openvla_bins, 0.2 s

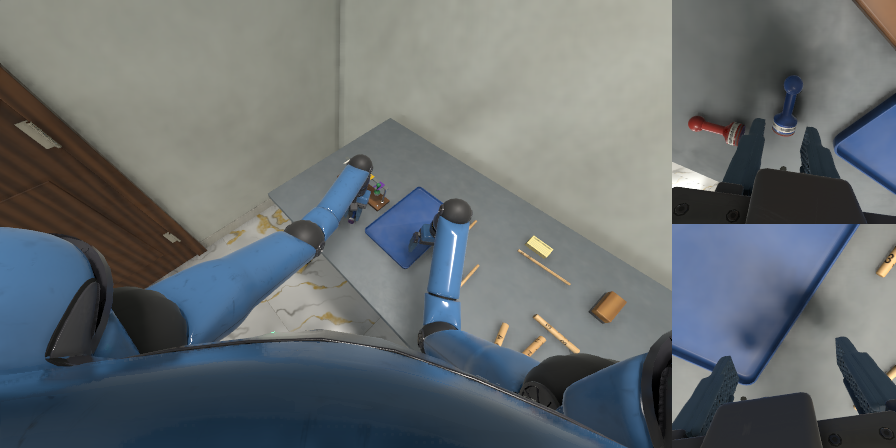R 310 86 797, 0 52 86, 99 12 -7, 94. L 62 -35 896, -6 64 76, 94 30 -18, 36. Camera 1576, 0 -52 -86

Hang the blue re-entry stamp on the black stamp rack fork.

128 128 128 128 128 128 255 127 138 139 128 128 128 98
